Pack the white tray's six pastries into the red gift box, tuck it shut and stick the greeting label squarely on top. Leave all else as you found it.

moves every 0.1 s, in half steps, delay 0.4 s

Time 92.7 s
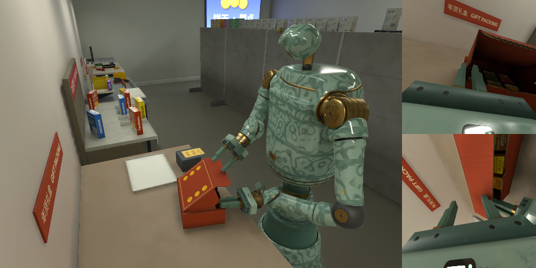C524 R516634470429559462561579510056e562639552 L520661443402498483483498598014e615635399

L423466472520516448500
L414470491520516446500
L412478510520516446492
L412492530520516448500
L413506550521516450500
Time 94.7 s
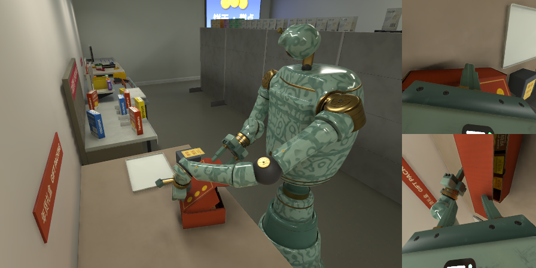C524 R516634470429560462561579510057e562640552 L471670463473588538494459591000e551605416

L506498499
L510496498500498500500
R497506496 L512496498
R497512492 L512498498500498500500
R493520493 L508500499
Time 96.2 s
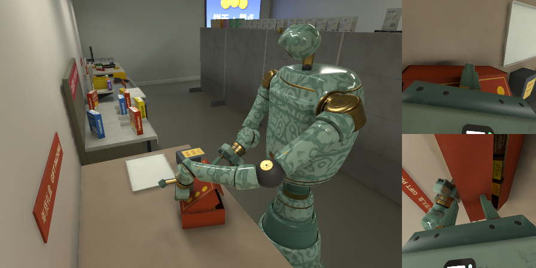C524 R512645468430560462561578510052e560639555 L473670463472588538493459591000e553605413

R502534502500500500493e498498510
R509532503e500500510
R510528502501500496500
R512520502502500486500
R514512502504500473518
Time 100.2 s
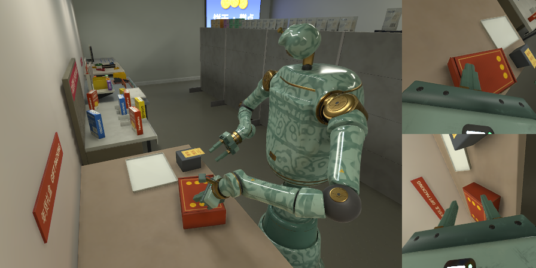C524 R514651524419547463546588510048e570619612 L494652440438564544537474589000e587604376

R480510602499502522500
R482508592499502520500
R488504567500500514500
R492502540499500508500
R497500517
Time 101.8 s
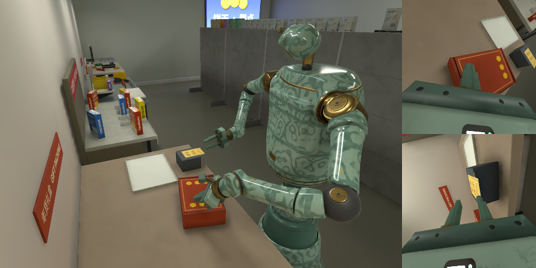C524 R505657563410521462519598508035e577594630 L494653440438564544537474589000e587604376

R483500495
R491500495
hold
hold
R502500500500500500474
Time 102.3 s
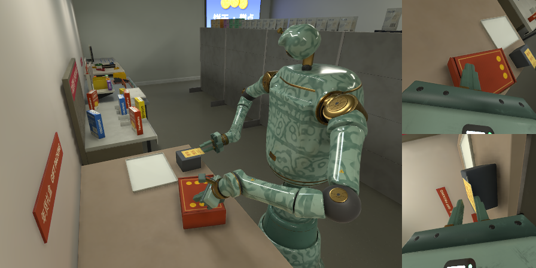C524 R498663561410520463519598508026e576602626 L494653440438564544537474589000e587604376

hold
hold
hold
hold
hold
R498490500
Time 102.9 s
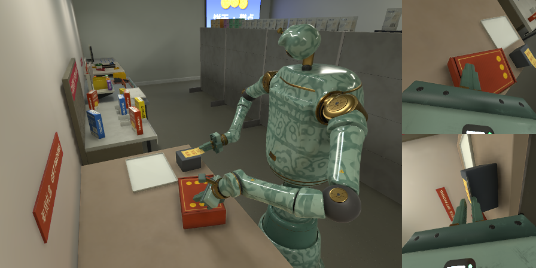C524 R497663561410521463519598508001e575603626 L494653440438564544537474589000e587604376

R496480499
R493470497
R490462498
R487452494
R488448488
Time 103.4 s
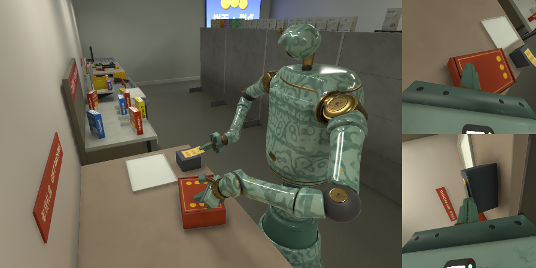C524 R498662561410521463519598508000e575602626 L494653440438564544537474589000e587604376

R493456467500502500500
R497468442500504502500
R505482416500506502500
R511496399500508500500e486582450
R515502388498508500500e484594434
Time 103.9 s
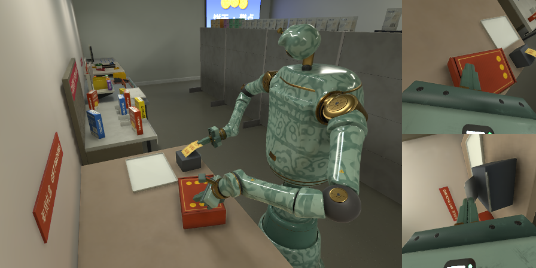C524 R495652559410521463519598508000e574596628 L494653440438564544537474589000e587604376

R515502386498508500500
R515502390500508500500
R515502388500508500500
R515504390500508500500
R517502388500508500500e497566389
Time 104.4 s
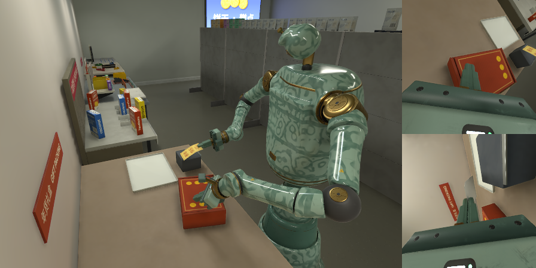C524 R496648538407521468520598507000e571612618 L494652440438564544537474589000e587604376

R517502388500508500500
R515502390500508502500
R516502392500506500500
R516502392500506500500
R516502394500508500500e504514384
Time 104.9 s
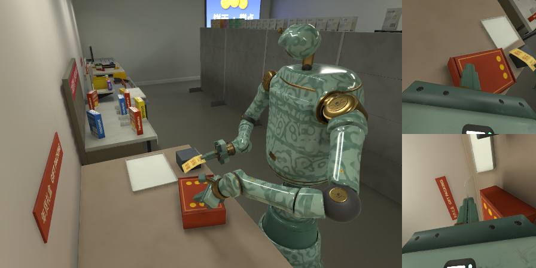C524 R500650509405521476520598505000e570635592 L494653440438565544537474589000e587604376

R515502404500506500500
R512500431500504500500
R508502458
R503502483
R501500496
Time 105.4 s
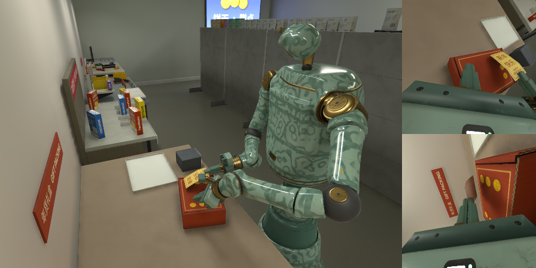C524 R504651480404521483520598504000e572643560 L494653440438565544537474589000e587604376

hold
hold
hold
R502506500498502500500 L498502512
R504514499498504500500 L495506531
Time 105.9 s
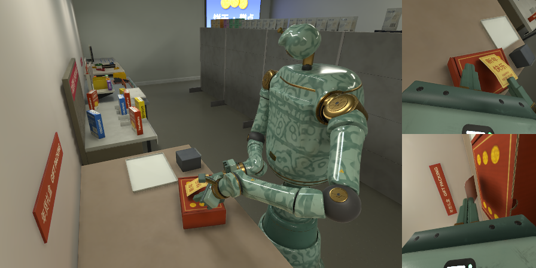C524 R505651470403521485520598504000e573643549 L494653440438564544537474589000e587604376

R506524501500504500500 L487514561
R508530501 L483520586
R508530501 L481524596500502500500
R510528500 L482524592
R508522501 L489526571
R506516501 L494530550
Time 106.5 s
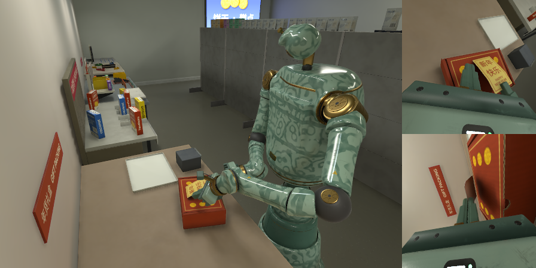C524 R506655470403520487520598503000e574643548 L492655449438564545537474589000e584607380

R504508501 L498530525
L500528510
L500520502
R502498500500500500514 L500514500
L500514500
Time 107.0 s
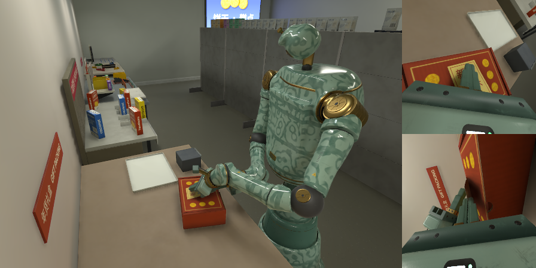C524 R508661470403520487520598503000e576643547 L488662467438565545538474589000e576617394

L502514498
hold
hold
hold
hold
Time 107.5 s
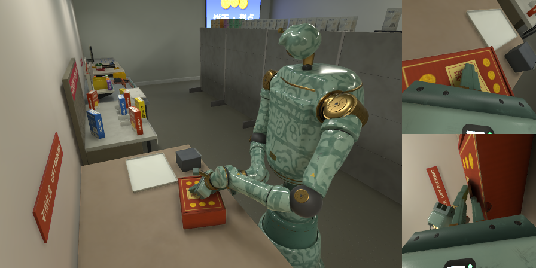C524 R508661470403520487520598503014e576643547 L488665469438563546538474589000e576619396

R506498501
R516496501 L502512498
R526494508
R527492520
R518492548e510506549
R502488575500500500511e502504575 L502510498
R488480593e496498590 L504502497
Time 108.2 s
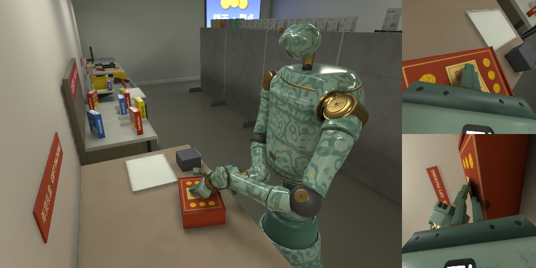C524 R510660470403520487520598503014e577644548 L488665469437563546538474589000e576619396

R483470600500502500516e494492594 L508496499
R479462600 L527490502
R479458598500502500515 L545488505500500500500
R480456594 L545498505
R481460586500500502504 L533512505
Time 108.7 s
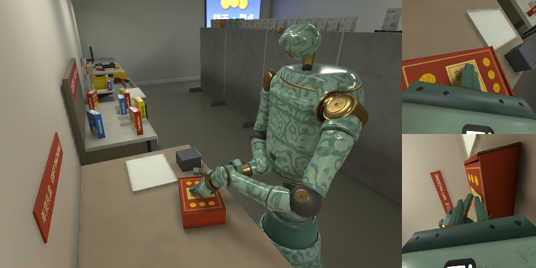C524 R513657485403521487521598503025e580645563 L489665468438564545538474589000e576619396

R483472561 L517518503
R489482536e491484534 L504514501
R496492515500502500500e494492513 L502512500
L502510500
L504502499
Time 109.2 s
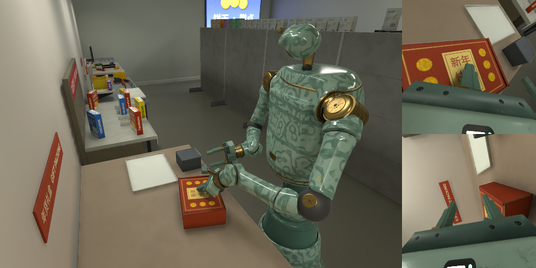C524 R508647509403521487521598503060e578639586 L497664469438564545538474589000e581621393

L508496501
L525490504e517508495
L544488507
L546498507
L533512505
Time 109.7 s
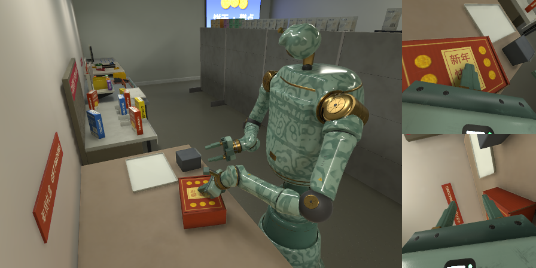C524 R507644514403521487521598503060e577637591 L498665470438564545538474589000e582621393

L514516502
L504514501
L502512500
hold
hold
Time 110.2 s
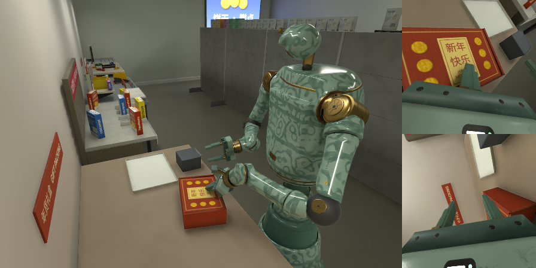C524 R507644514403521487520598503060e577637591 L507665471438564545538474589000e588624392

hold
L500500498
L501488494500500498510
L499470478
L499456456500500500527
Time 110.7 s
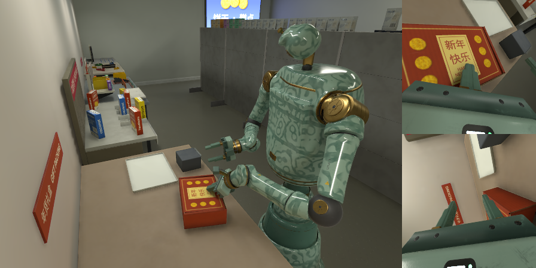C524 R507644514403521487520598503060e577637591 L507665471437563546538474589000e589624392

L501456429
L502464409500500498519
L502466396
L500466395500500500517
L500468399e537432450
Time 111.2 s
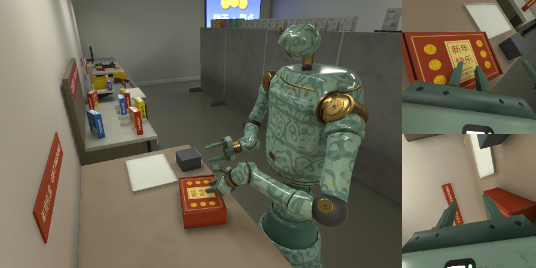C524 R507644514403521487520598503060e577637591 L507659465438564546538474589029e589620387

L502472409500502500505e534440460
L502480433
L500488460500500500500
L499494484
hold
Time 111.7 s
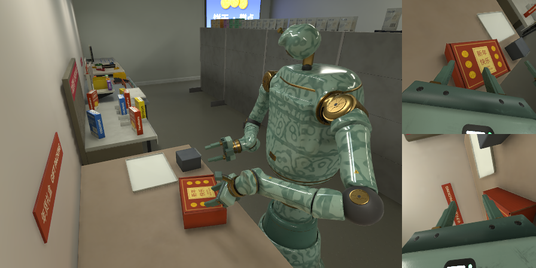C524 R507644514403521487520598503060e577637591 L508650438438564545538474589070e597602371

L500500500
hold
hold
hold
hold
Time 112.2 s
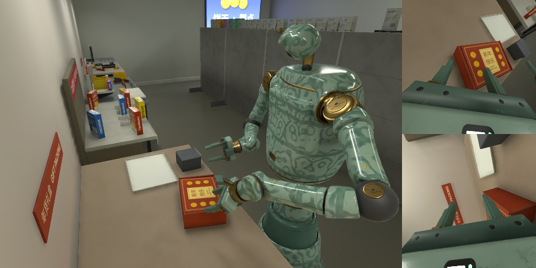C524 R507644514403521487520598503060e577637591 L508648430438564545538474589070e601595367

hold
hold
hold
hold
hold
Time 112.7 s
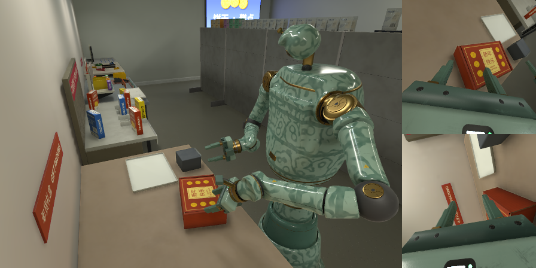C524 R507645514403521487520598503060e577637591 L508648430438564545538474589070e601595367

hold
hold
hold
hold
hold
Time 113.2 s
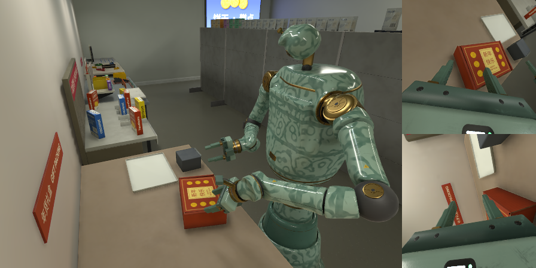C524 R507645514403521487521598503060e577637591 L508648431438564545538474589070e601595367

done
